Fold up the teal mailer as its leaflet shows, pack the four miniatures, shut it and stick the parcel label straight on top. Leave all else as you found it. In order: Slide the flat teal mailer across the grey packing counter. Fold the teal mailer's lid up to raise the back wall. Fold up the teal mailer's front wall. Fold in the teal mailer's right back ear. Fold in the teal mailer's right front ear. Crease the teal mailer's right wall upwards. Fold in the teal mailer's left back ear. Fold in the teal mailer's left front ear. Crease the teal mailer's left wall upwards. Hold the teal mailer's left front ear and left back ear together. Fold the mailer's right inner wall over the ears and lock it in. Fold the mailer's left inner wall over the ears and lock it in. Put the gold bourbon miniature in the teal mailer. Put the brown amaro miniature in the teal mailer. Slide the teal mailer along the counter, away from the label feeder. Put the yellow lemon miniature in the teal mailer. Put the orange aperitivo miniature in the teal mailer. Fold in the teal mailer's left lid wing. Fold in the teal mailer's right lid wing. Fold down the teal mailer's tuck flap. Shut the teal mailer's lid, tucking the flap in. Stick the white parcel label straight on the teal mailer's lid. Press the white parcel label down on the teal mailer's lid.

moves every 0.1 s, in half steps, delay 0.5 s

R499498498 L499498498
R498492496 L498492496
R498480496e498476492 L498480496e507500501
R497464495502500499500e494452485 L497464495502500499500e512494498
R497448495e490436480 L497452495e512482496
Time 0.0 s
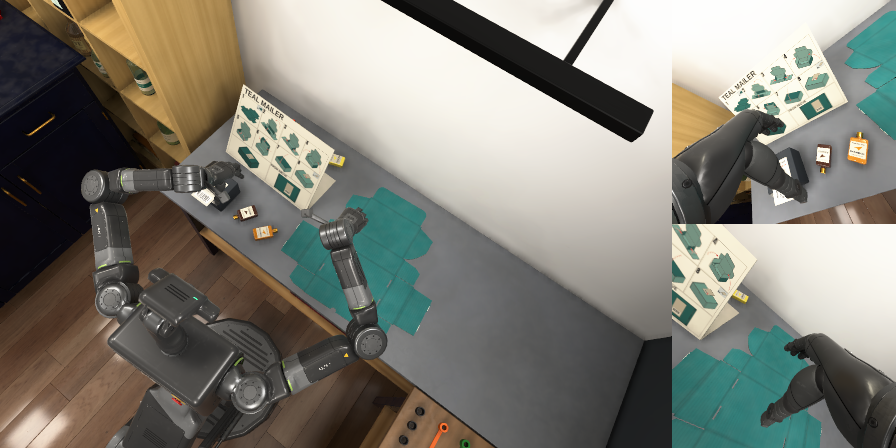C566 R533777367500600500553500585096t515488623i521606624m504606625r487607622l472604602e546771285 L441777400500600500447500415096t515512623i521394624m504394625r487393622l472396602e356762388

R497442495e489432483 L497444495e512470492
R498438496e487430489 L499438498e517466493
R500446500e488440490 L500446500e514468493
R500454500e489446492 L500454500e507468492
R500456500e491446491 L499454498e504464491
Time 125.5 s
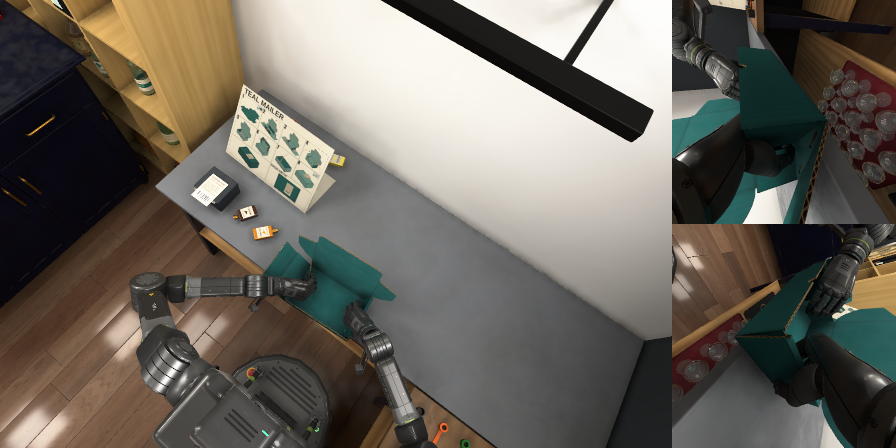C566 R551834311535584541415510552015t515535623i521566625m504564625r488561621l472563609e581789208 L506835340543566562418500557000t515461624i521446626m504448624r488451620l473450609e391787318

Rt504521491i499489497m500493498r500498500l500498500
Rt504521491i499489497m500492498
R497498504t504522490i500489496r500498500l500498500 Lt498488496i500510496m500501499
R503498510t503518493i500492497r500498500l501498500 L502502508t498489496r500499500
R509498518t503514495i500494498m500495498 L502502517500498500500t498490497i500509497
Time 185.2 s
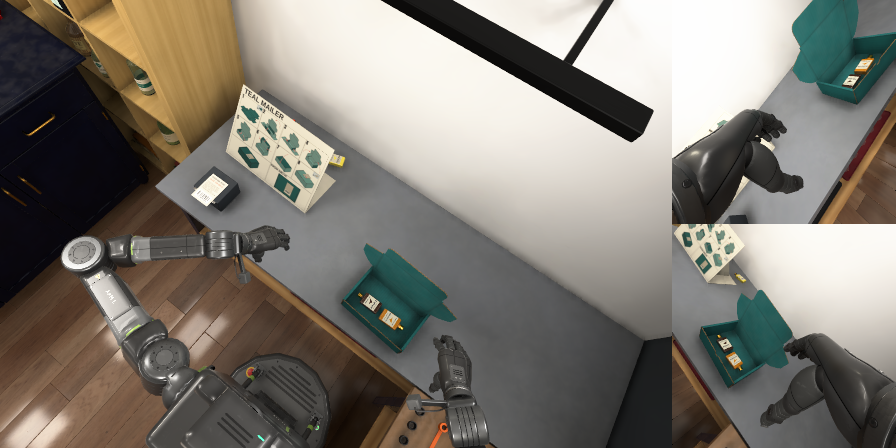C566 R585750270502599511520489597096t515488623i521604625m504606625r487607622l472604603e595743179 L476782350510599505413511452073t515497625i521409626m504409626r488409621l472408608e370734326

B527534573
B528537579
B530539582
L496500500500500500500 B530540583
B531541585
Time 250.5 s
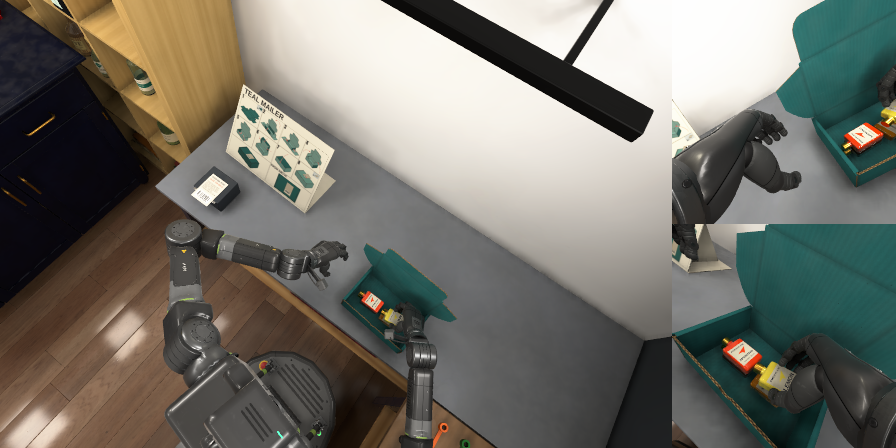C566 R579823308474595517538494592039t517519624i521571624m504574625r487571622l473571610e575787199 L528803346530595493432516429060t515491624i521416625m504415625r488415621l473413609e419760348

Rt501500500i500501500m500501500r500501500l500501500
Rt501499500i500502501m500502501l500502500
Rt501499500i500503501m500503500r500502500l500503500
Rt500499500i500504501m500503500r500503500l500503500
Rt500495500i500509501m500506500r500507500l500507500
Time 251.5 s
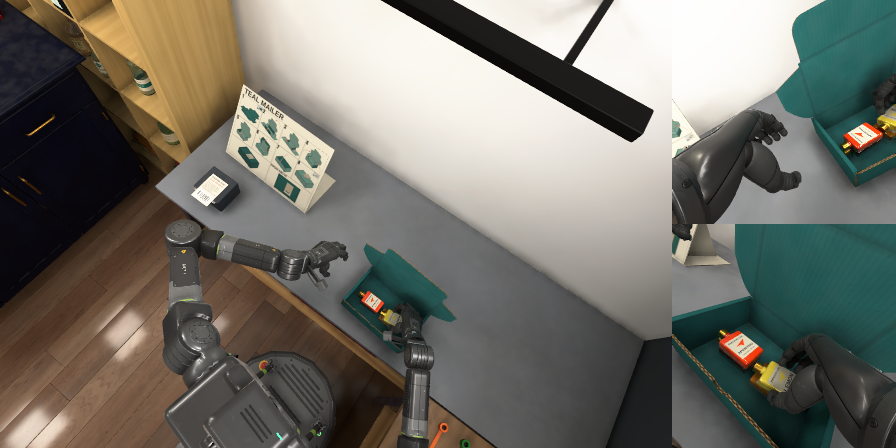C566 R580829308474595519538492592043t516516625i521571625m504577625r487574622l473574610e572789199 L528803346530595494432517429060t515491624i521416625m504415625r488415621l473413609e419760348

Ri500494500
hold
hold
hold
hold
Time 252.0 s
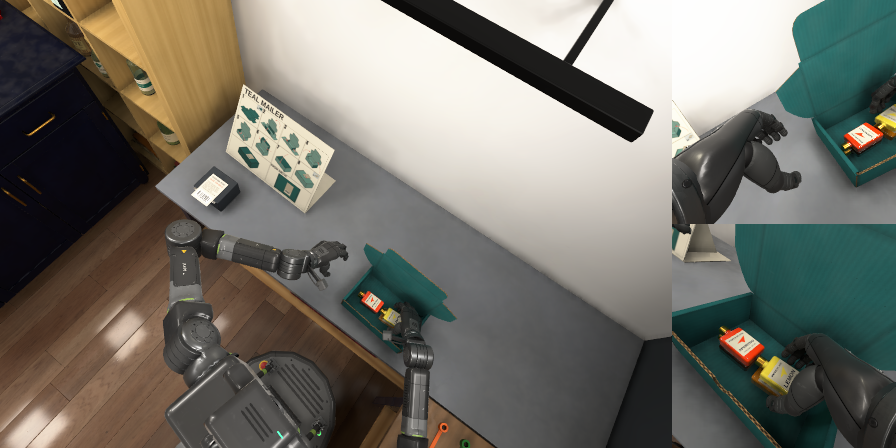C566 R579830308474595517538493592064t515509625i521590625m504584626r487585622l473586609e572790199 L528803346530595493432516429060t515491624i521416625m504415625r488415621l473413609e419760348

hold
L500498496
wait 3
R501472497503502496500t500494500i500506500m500507500r500507500l500503500 L512504514487506493500t500499500m500501500r500504500l500504500
R501448497507504492500t500489500i500512500m500512500r500513500l500508498 L523510531476512488500t500491500i500504500m500502500
R502444499514510484500t500484499i500517500m500517499r500514499l500511496 L531512547465516484500t500497500i500502500r500502500l500502500
R501460502521516476500t500484498m500516500r501513499l500512495 L535514550462516484500t500494500i500503500m500502500r500501500l500501500
R503472501524518472500r501509500l499509496 L536512551461516482500t500501500m500502500
R502478499522518473500i500504499m500505500r500506500l499506497 L534512548464514483500t500495500i500503500
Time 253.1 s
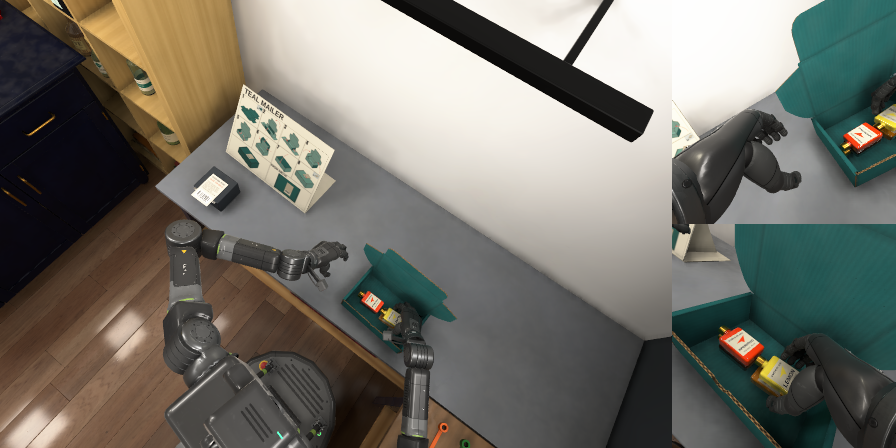C566 R580830308474595517538494592061t515509625i521585625m504584626r487585622l473587609e572790199 L528803346530595493432516429060t515491624i521416625m504415625r488415621l473413609e419760348

R502482499521516476500r500504500 L534510548467514483500t500502500i500501500m500502500e540524499
R501484502522518473500 L540510538467514483500e552554487
R505480502528520467500 L550512522469514484500e569568480
R504478503531524464500l500502499 L557510502475512486500e573556480
R504476500533526460500 L552506482485508492500e557532488
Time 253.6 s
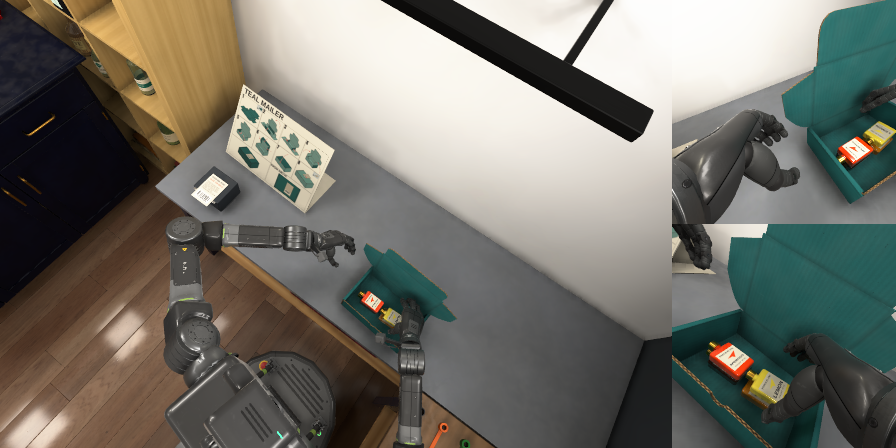C566 R581820309493594533545473585096t515489623i521603625m504606626r488604622l472602603e568794194 L536806356539584461424506436052t515485624i521419625m504418625r488419621l473417609e422757350

R503476501532526461500e378546516 L537498476494502497500e533512494
R503482501527522466500e389534521 L518496482e513502500
R504484503521518471500e407522526 L505496493
R503490501518514477500e425514525
R503496501514510484500e447508519
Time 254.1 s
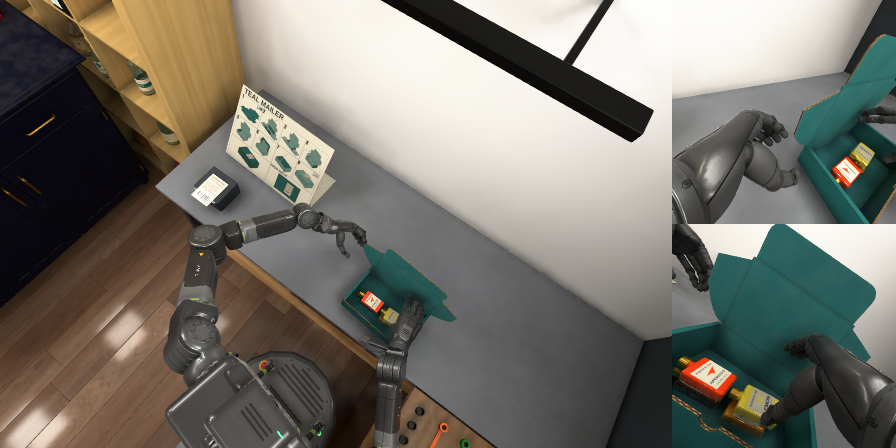C566 R583815310524582552548444568096t515488623i521605625m504606625r488607622l472603603e548805192 L548809362542565437417500444052t515487624i521420625m504420625r488419621l473417609e438769346

R504508500e471502513
R505520502503502496500e490500507
R505526502e500500504
R504528503e502500504
R503526501e505500502
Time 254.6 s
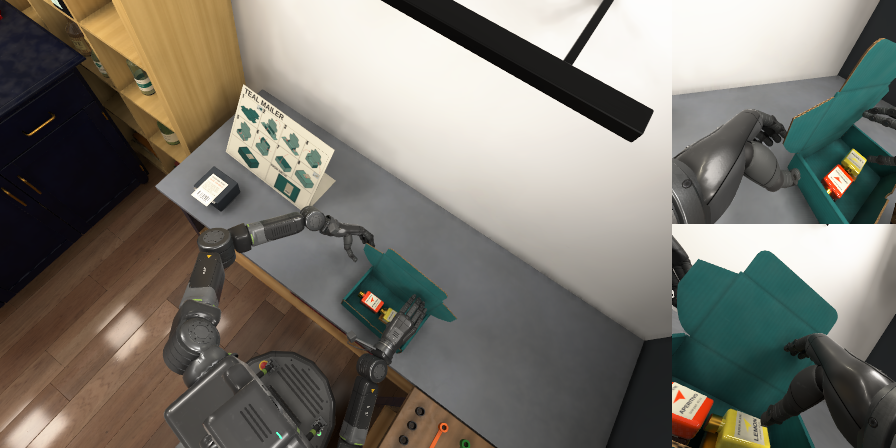C566 R585810312549563560541422548096t515488623i521605625m504606625r488607622l472605602e529811196 L552809359543564436417500444052t515487624i521420625m504420625r488419621l473417609e439770346

R505522502496502502500e514498502
R511518503488502511500e535496502
R513516507482500514500t500493498e545492504
R510514506486498512500t500490497
Rt500489497
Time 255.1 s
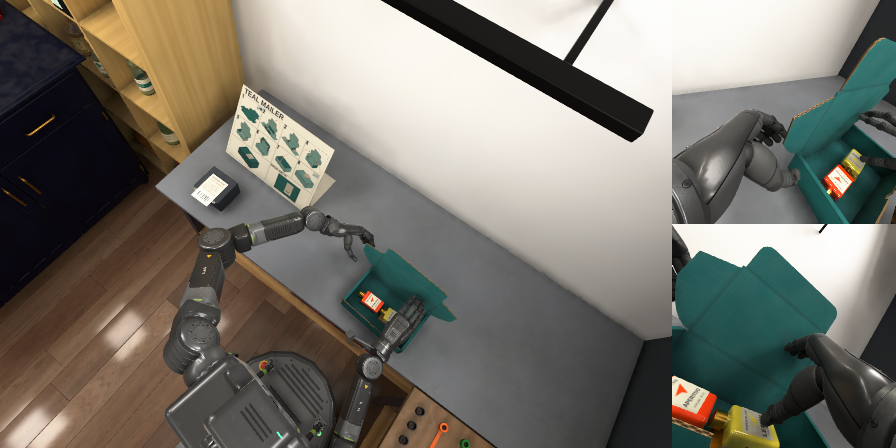C566 R586815312553559561539419544096t515488623i521605625m504606625r488607622l472605602e525811198 L552809359543564437417500444052t515487624i521420625m504420625r488419621l473417609e439770346

R504512498498500501500t500487496
Rt501486496m500501500
Rt500485495
Rt501483494
Rt501482493
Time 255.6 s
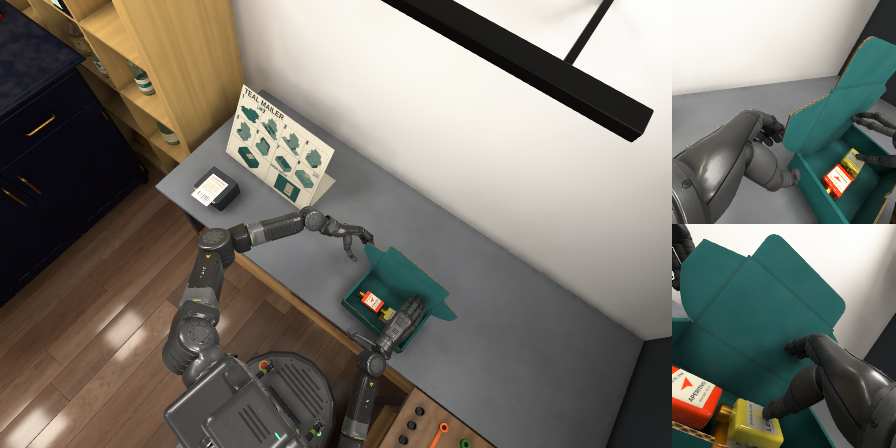C566 R587817314549567556544426550095t515495625i521605625m504606625r488607622l472605602e533809198 L551809359543564437417500444052t515487624i521420625m504420625r488419621l473417609e439769346

Rt501481492
Rt500480492m500503500 L504500500
Rt500479491
Rt500480491m499503499
Rt500480491 L502498499
hold
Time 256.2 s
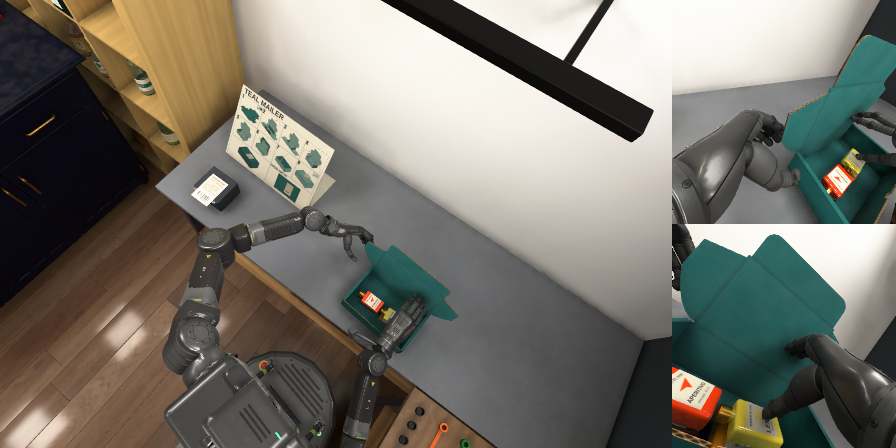C566 R587817314548567556545426551096t515494625i521605625m504605626r488607622l472605602e534809198 L551809359543564437417500444052t515487624i521420625m504420625r488419621l473417609e439770346

Rt501482492
Rt501482492m500502500
hold
Rm501501500
hold
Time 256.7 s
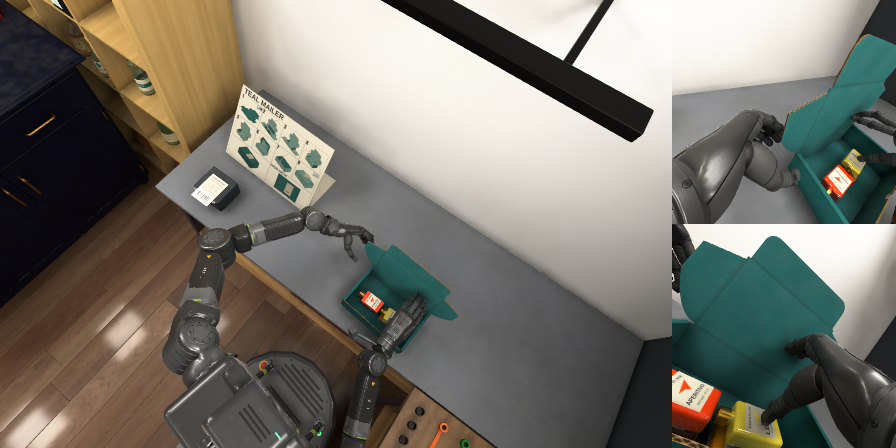C566 R587817314548568556545426551096t515489623i521605625m504606625r488607622l472605602e534809198 L552809359543564437417500444052t515487624i521420625m504420625r488419621l473417609e440770346

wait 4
R503520496t501484493
Rm501500500
hold
L501500497
Rm500500501 L495500496500502500500
L487500489500498500500
Rt502485493m499499500 L481498472501486502500
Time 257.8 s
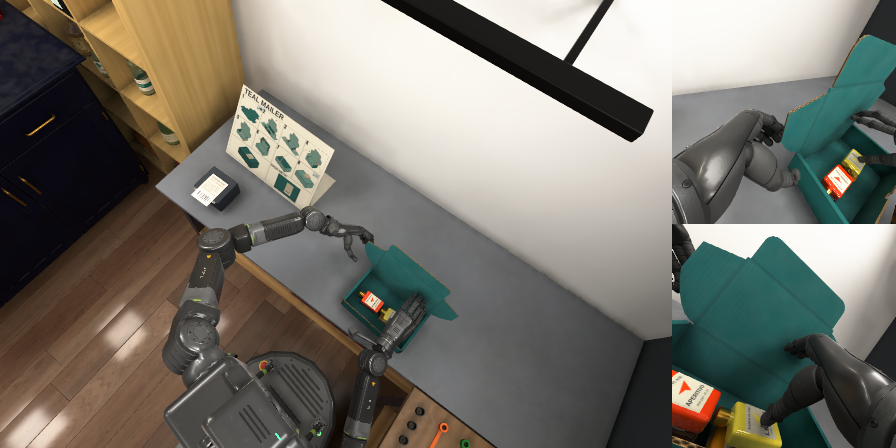C566 R587816314548568556545427551096t515487623i521605625m504607625r488607622l472605602e535809198 L552809359543564437417500444052t515487624i521420625m504420625r488419621l473417609e440770346

L479498455501474502500
Rt502486494 L483496446500472500500e445478506
Rt502486494 L491494444497474499500e461494498
L505494444497474499500i500504500e477526482
Rt502486494m500501500 L516492444500474500500e491556466
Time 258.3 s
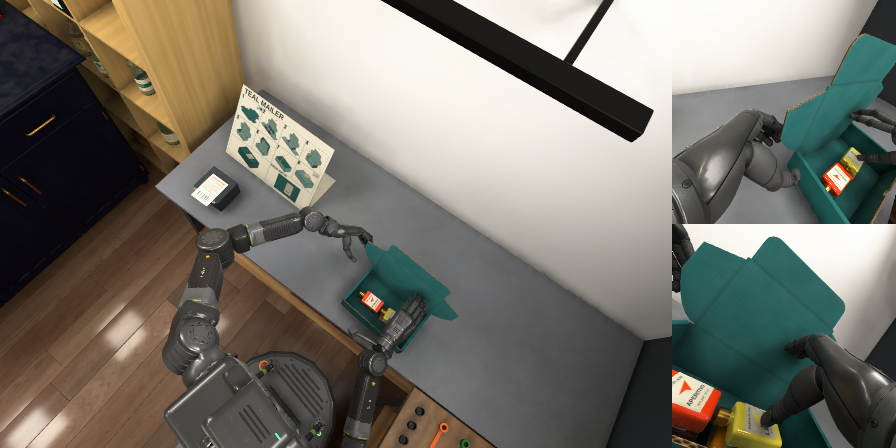C566 R587816314548568556545427551096t515487623i521605625m505607626r488607622l472605602e535809198 L550809358544564437418500443052t515487624i521420625m504420625r488419621l473417609e435769346

L526492446500470500500i501505500e506578452
Rt503487494m500502500 L533492451500468500500
L542494456499466498500i502504500
L548496462499466498500
L554498470499466498500
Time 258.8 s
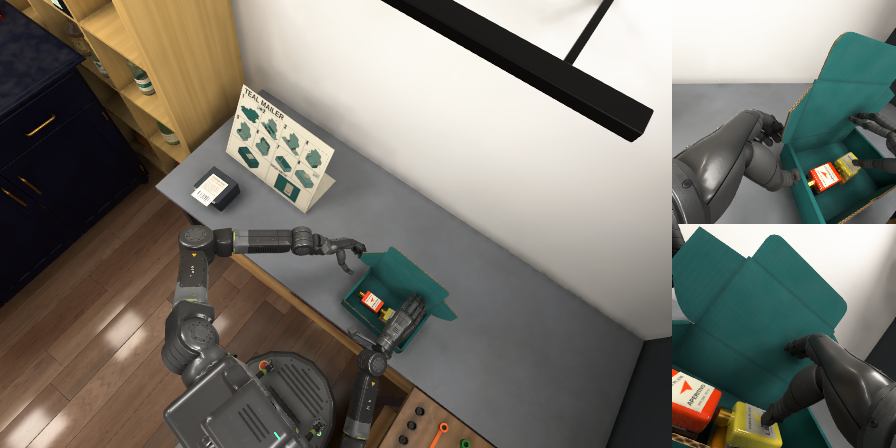C566 R586816314548568556544426551096t514487623i521605625m504605625r488607622l472605602e535809198 L547808347556565448432500427054t515487624i520417625m504420625r488419621l473417609e426768346

Rt502488495 L560500480500466500500
L561502491500468500500
Rt502488495m500499500 L558504499499470503500
Rm500499500 L547506505499474503500i501498500
L538508507501480502500i501497500
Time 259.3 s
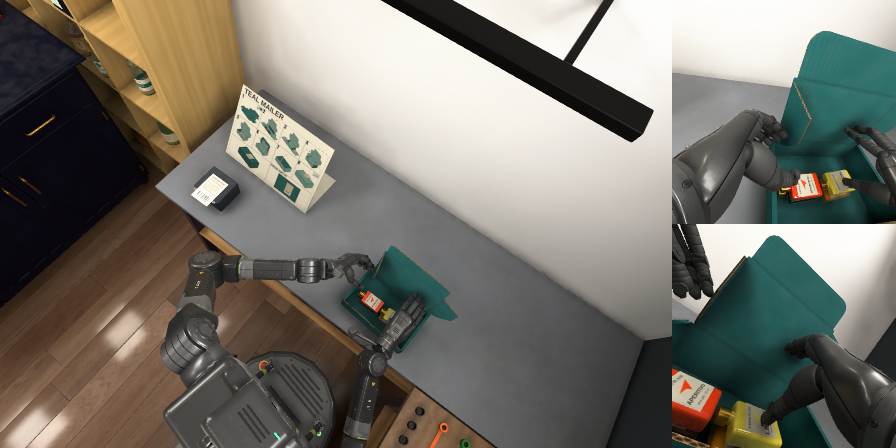C566 R587817314548568556545427551096t515488623i521605625m504606625r488607622l472605602e535809198 L555806336569564467457500410051t515487624i521421625m504420625r488419621l473417609e435790330

L524506508500488500500
Li500497500
Li500497500m500499500
hold
Rt501488495 Li500496500
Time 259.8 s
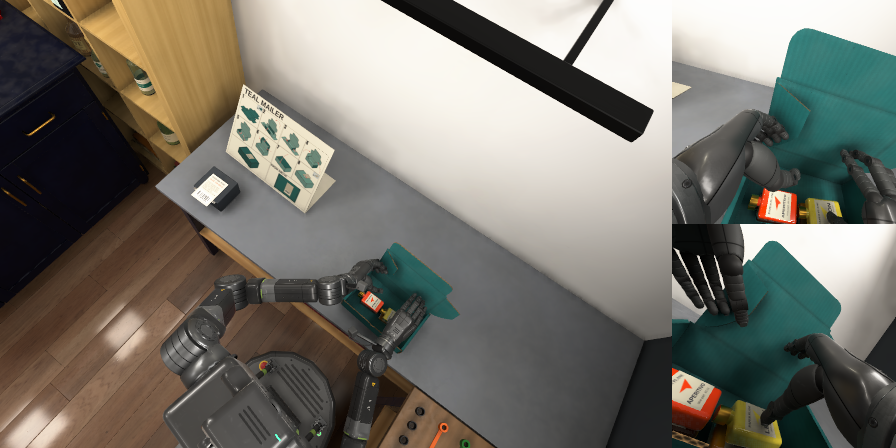C566 R587817314548568556545427551096t516489623i521605625m504606625r488607622l472605602e535809198 L567806335575564483478500402050t515487624i521423625m504420625r488419622l473417609e450797320

Li499496500
L489502501501508502500m500499500
L464498496501522502500i499496500e446482539
L447498498499532503500
L447498507498532501500
Rt501489495 L455500512498530501500i500497501
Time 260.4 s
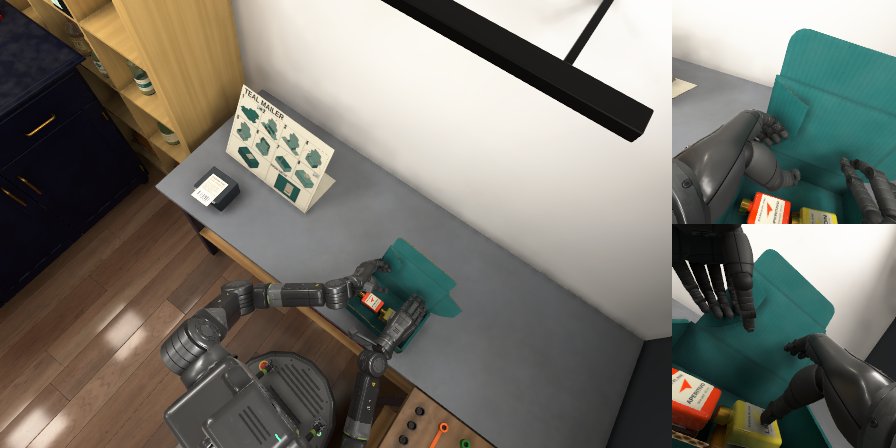C566 R587817314548568556545427551096t516489623i521605625m504606625r488607622l472605602e535809198 L570807336576564488484500401051t515487624i522421625m504420625r488419622l473417609e453798318

L458502515500528500500
L462502518500528500500i501499501m500501500
L468502526500528500500
Rt501489496 L473502534498528501500i500502500
Rt501490496 L475502535498528501500
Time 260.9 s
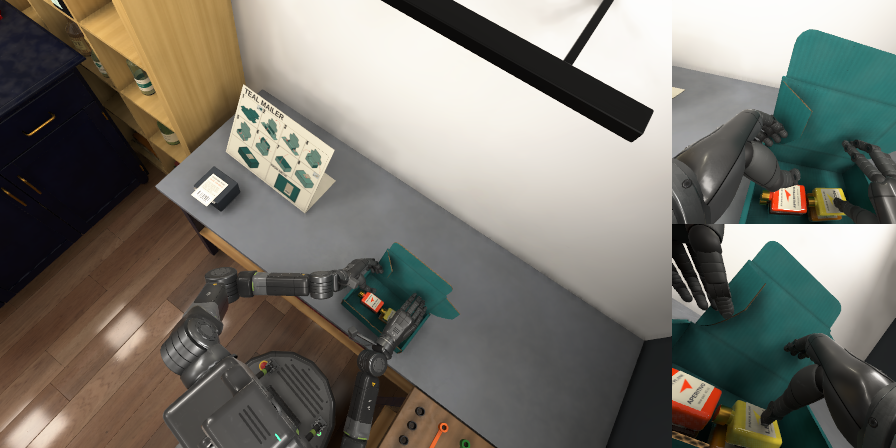C566 R587817314548568556545427551096t515489623i521605625m504606625r488607622l472605602e535809198 L560806335572564473465500406053t515487624i521419625m504419625r488419622l473417609e442794326

L480500531500520500500i500502499
L490500516500510500500
hold
hold
Rt502491496
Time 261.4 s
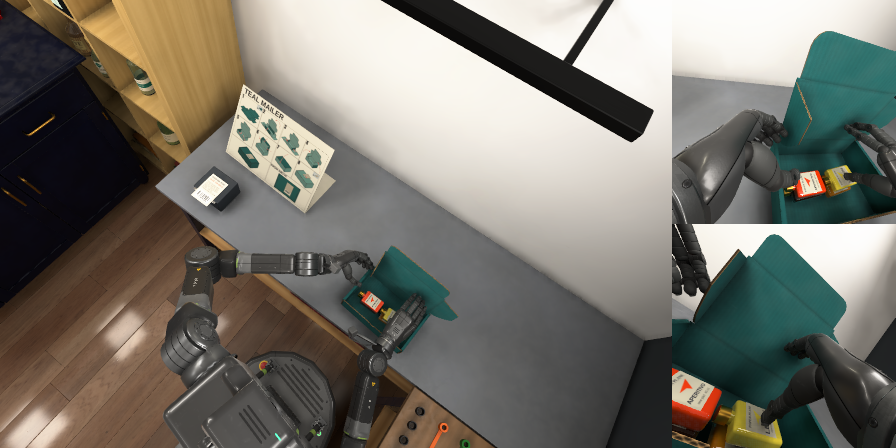C566 R586817314548568556545427551096t515489623i521605625m504606625r488607622l472605602e535809198 L550807341562564455442500419053t515487624i521418626m504420625r488419622l473417609e427778339

hold
hold
L503500501
Rt502491497
Rt502492497
L504500500
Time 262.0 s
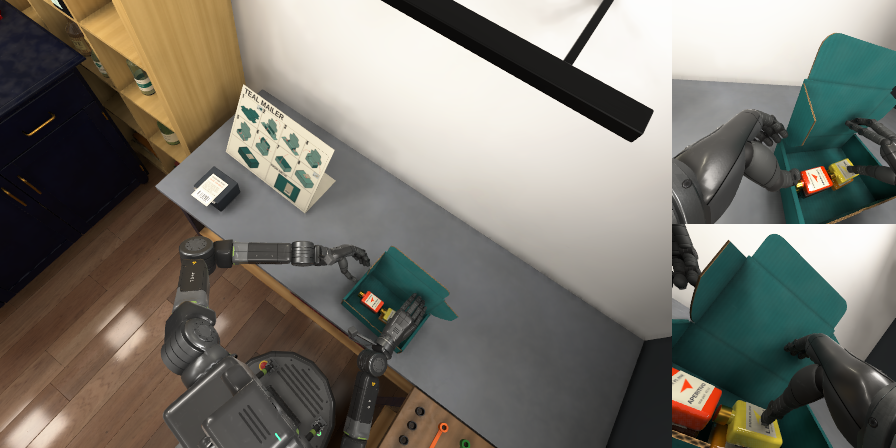C566 R587817314548568555545427551096t515490623i521605625m504606625r488607622l472605602e535809198 L548807343560564453438500421052t515487624i521419625m504420625r488419622l473417609e426775342

Rt502493497
hold
R504512498 L499500498503500501500t500503500i500497500m500497500r500497500l500497500
R503496496t502493497e506498495 L482496487515498503500t500508500i500492500m500491500r500492500l500495500
R498474492t501502499i500497501m500497500r500497500l500498501e528494485 L462492475531496507500t500513500i500487500m500486500r500487500l500491499
R490454480t499510501i500492501m500491500r500492500l500494503e540490473 L442486458544492511500t500517500i500484500m500483500r500486500l500489497
R483440468501498502500t498517503i500488501m500488500r500488500l500492504e541488465 L432480447555490510500t500518499i500483499m500482500r500486500l500488495
R497440445498494517500m500488500r500488500e562478445 L448478444561488509500t500513499i500488499m500487500r500486500l499488494
R520446431494486532500m500488500r500488500l500496502e594458429 L478484444562486506500l499493496
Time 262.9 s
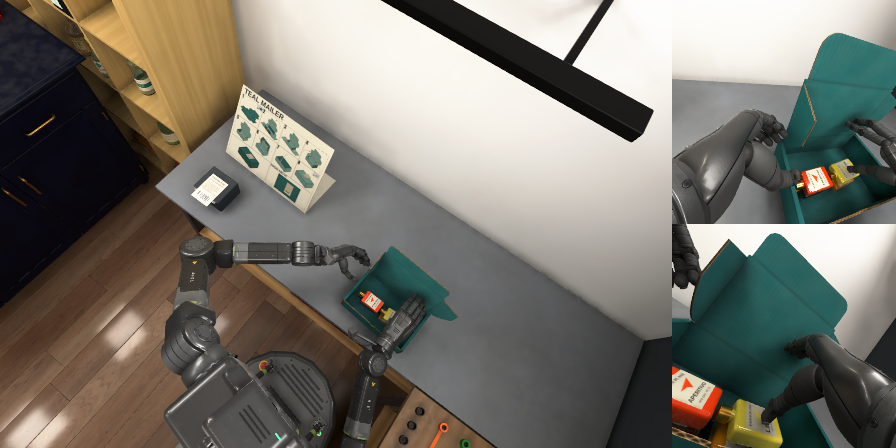C566 R587817314548568555545427551096t515490623i521605625m504606625r488607622l472605602e535809198 L548807343560565454438501421055t515488624i521418625m504419625r488418622l473415609e425775341

R547468426492480545500i500494499m500488500r500488500l500493503e623432416 L523490445560482503500l499494497e556578446
R563490431491476552500t500501498i500491499m500489500r500489500l500489503 L557494445561482500500l499496498e590586435
R571502436490476555500t500506499i500490499m500495500r500495500l500489502 L577496449560482498500e607582429
R571502441490476555500t500503500i499500500m500499500r500497500l500492501 L578498451557482497500e604566428
R560500446491480548500t500500499i500499500m500499500l500499500 L570502461550484497500e593546440
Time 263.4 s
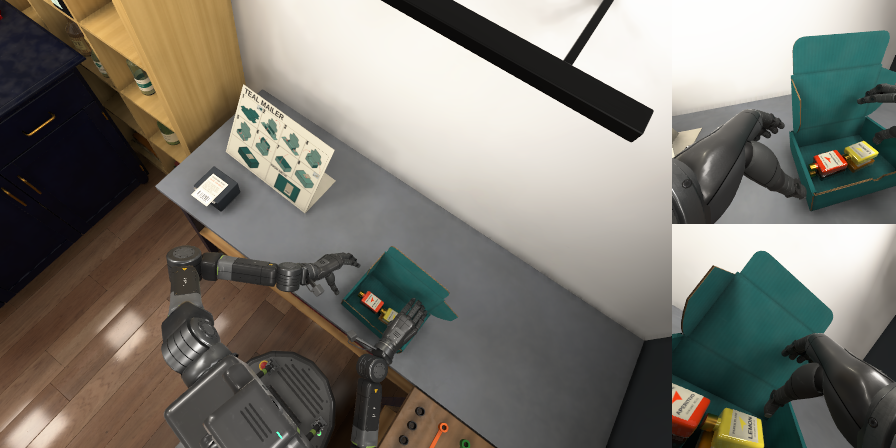C566 R585806306542572556548430553074t515504627i521592626m504593625r488593622l472597606e550804187 L535804334557582490444529423096t515511623i521395624m504395626r487396622l473400605e417783333

R550500454493484542500t500503500i500497500l500499500 L560504473544488498500
R545502461493486538500t500505500 L557508484538490499500
R547502473493486535500t500503500i500499500e535442498 L549512499526492498500
R550504488495484534500t501515499i500493500m500496500e520478521 L541520515514496497500
R548506497496484536500t500501500i500499500m500499500e509510543 L534524527506498499500
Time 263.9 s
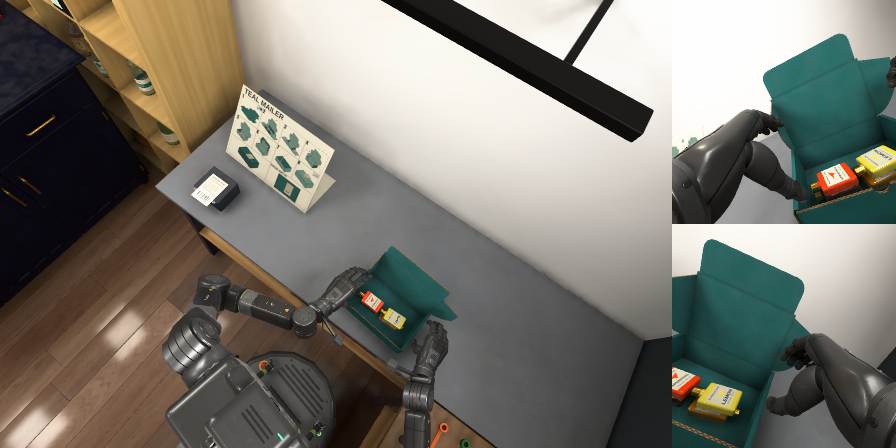C566 R597805292501584553560456567059t515508624i521583625m504582625r488582622l472584609e574784171 L548803324555576534454562437096t515512623i521395624m504394626r487393622l472396602e436798319

R548506514500482534500t500506500i500497500m500498500e507524566 L529524530
R548508531500480531500t499495500i500503500m500502500 L523518526
R551510546501480529500 L516516521
R542510555500482527500 L512516519
R526510563501484524500 L506520512
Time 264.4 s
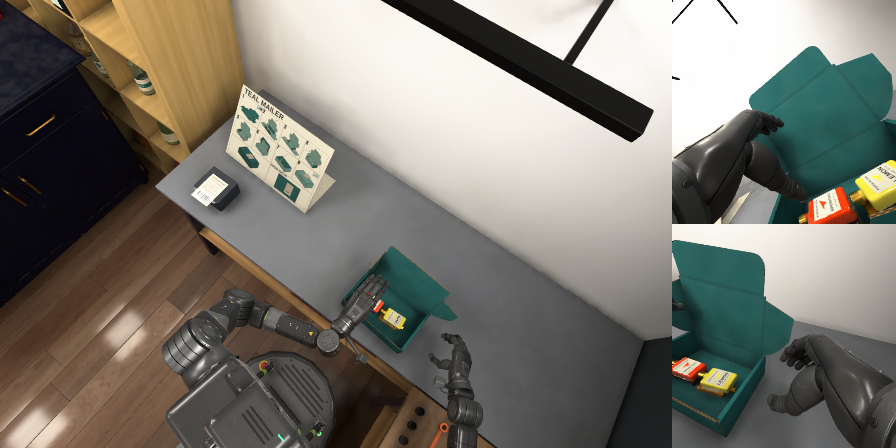C566 R610806282465582545560483578047t516516624i521578625m504579625r488581622l473583609e586767170 L562806323552562559459579453096t515512623i521395624m504394626r487393622l472396602e453802311

R505508565500486518500 L503522505
R484504551500492509500 L499524503
R476502533499498503500 L499526503
R484500513 L501526502502500499500
R493500504 L503522501498500501500
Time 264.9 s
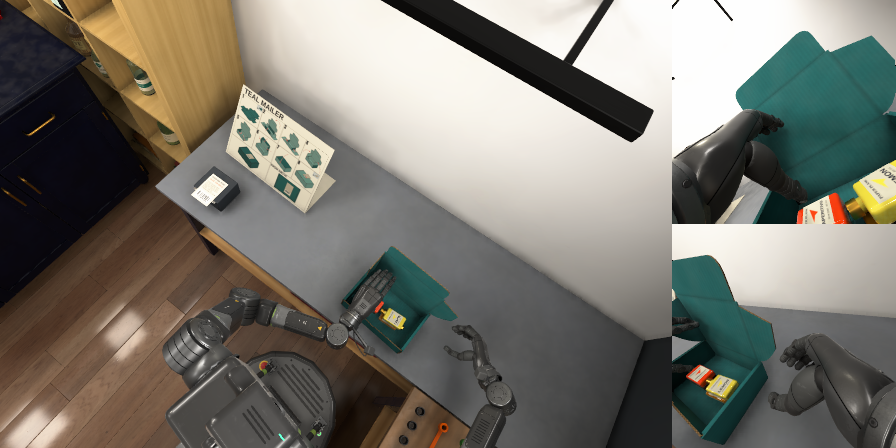C566 R621808290440570538550496586052t515514624i521580625m504580625r488581622l473583609e588770192 L567810328552562559459579453096t515512623i521395624m504394626r487393622l472396602e456801312

L503522505491500509500t501503499
L505518509488500511500t501507498
L503514510t501511497
Lt501514496
L498512505501500502500t502515496
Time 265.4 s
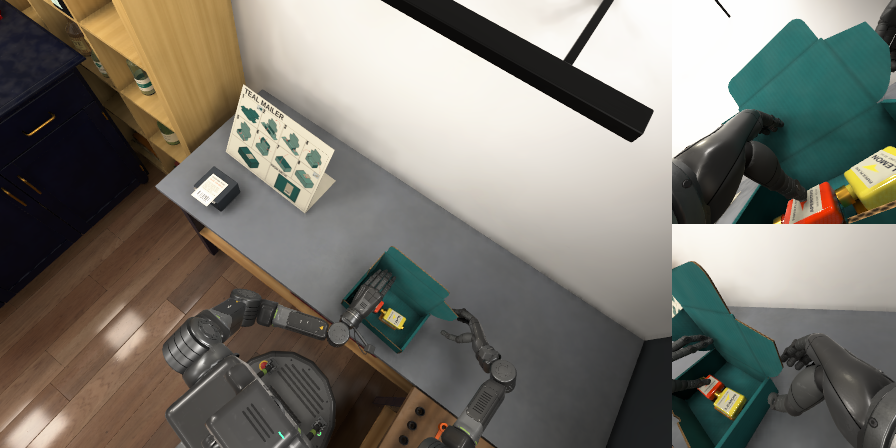C566 R618809301431564534544500590052t515513624i521580625m504581625r488581622l473583609e587769209 L568816330552561559460579454096t515509624i521395624m504394626r487393622l472396602e456802311

Lt502516495
Lt502517494
L496514502t502518493
Lt502520492m500498499e500498504
Lt502521492
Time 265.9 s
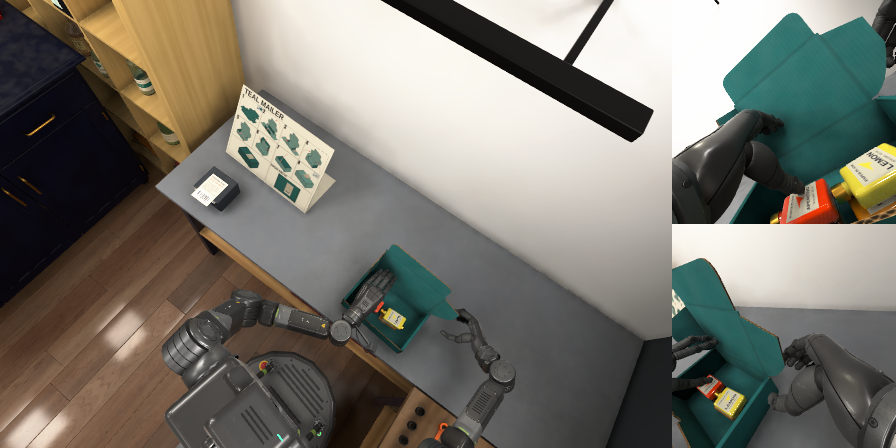C566 R618809301432565534545500590052t515513624i521580625m504581625r488581622l473583609e587769209 L569818330549567555456574449094t514504625i521395624m504394625r487393622l472396602e457802311

R497498504 Lt502522491
Lt502522491m500497500
Lt502523490m500497500
Lt501524490
Lt501524490
